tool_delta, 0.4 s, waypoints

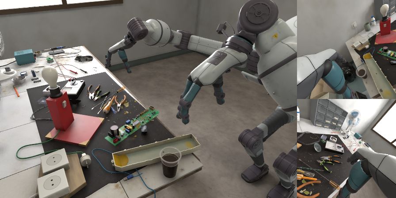R -181 452 1060, -4 100 1, -89 -4 46, 119, tips 21 -14 152, 30 130 154, 6 130 155. L 145 327 476, 0 100 0, 86 0 50, 119, tips 21 13 152, 30 -130 154, 6 -130 154. Camera 603, -1 53 85, 100 2 0

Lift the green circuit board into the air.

R500500518500500500488t500509501i500490501m500490500 L540481519499502517488t500491501i500510501m500509500
